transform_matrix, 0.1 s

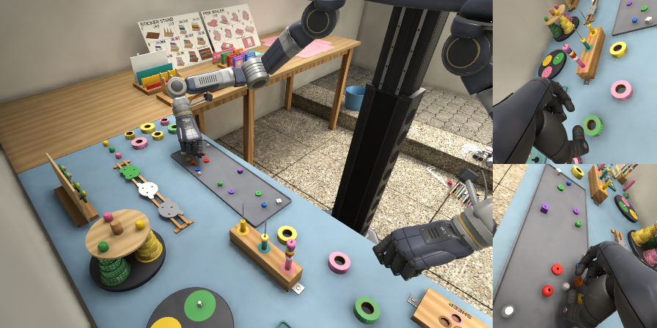R 474 -379 830, 1 2 -100, 31 95 3, 13, tips 17 27 106, 18 67 108, 7 43 74, -10 40 66, -22 39 59. L 473 320 942, 2 -2 -100, -66 75 -3, 13, tips 18 -27 107, 17 -67 108, 7 -44 74, -10 -40 66, -21 -39 59. Base. Camera 907 356 1444, -53 -58 -62, -74 67 0
right matrix: -0.949 0.314 0.010 0.474 0.315 0.949 0.024 -0.379 -0.002 0.026 -1.000 0.830; gripper: 0.013; thumb: 0.017 0.027 0.106; index: 0.018 0.067 0.108; middle: 0.007 0.043 0.074; ring: -0.010 0.040 0.066; little: -0.022 0.039 0.059
left matrix: -0.747 -0.665 0.015 0.473 -0.665 0.747 -0.024 0.320 0.004 -0.028 -1.000 0.942; gripper: 0.013; thumb: 0.018 -0.027 0.107; index: 0.017 -0.067 0.108; middle: 0.007 -0.044 0.074; ring: -0.010 -0.040 0.066; little: -0.021 -0.039 0.059
base: 0.000 0.000 0.000

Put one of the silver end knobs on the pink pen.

right matrix: -0.950 0.314 0.011 0.474 0.314 0.949 0.023 -0.379 -0.003 0.025 -1.000 0.809; thumb: 0.017 0.026 0.107; index: 0.017 0.067 0.108; middle: 0.007 0.043 0.073
left gripper: 0.014; index: 0.018 -0.067 0.108; little: -0.021 -0.039 0.060
